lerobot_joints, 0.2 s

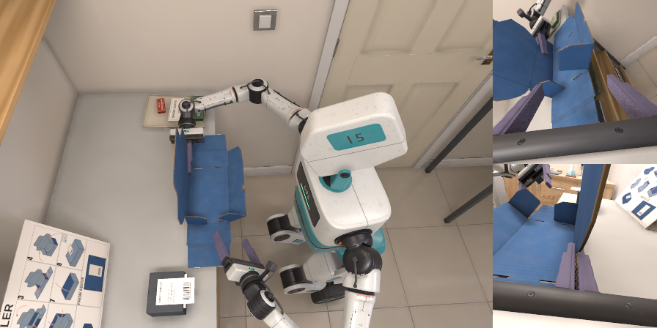R joints 70 65 -71 75 -23 73 -87, 525 -243 887, 14 96 -26, 99 -14 -1, 3. L joints 50 63 -44 124 -65 48 -81, 411 64 902, 17 -90 -40, -75 15 -64, 114. Torso joints 188. Base. Camera 451 433 2005, -12 -50 -86, -98 20 1
{"right_j1.pos": 69.7, "right_j2.pos": 65.2, "right_j3.pos": -71.3, "right_j4.pos": 75.0, "right_j5.pos": -23.2, "right_j6.pos": 73.3, "right_j7.pos": -87.2, "right_grip.pos": 2, "left_j1.pos": 49.8, "left_j2.pos": 63.4, "left_j3.pos": -44.4, "left_j4.pos": 123.8, "left_j5.pos": -65.2, "left_j6.pos": 48.1, "left_j7.pos": -80.9, "left_grip.pos": 89, "t1.pos": 188.3, "forward.pos": 0.0, "left.pos": 0.0, "turn_left.pos": 0.0}

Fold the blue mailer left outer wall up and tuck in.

{"right_j1.pos": 69.5, "right_j2.pos": 65.3, "right_j3.pos": -71.3, "right_j4.pos": 75.1, "right_j5.pos": -23.1, "right_j6.pos": 73.1, "right_j7.pos": -87.6, "right_grip.pos": 0, "left_j1.pos": 35.9, "left_j2.pos": 71.7, "left_j3.pos": -41.8, "left_j4.pos": 130.8, "left_j5.pos": -62.1, "left_j6.pos": 37.2, "left_j7.pos": -92.7, "left_grip.pos": 89, "t1.pos": 188.2, "forward.pos": 0.0, "left.pos": 0.0, "turn_left.pos": 0.0}
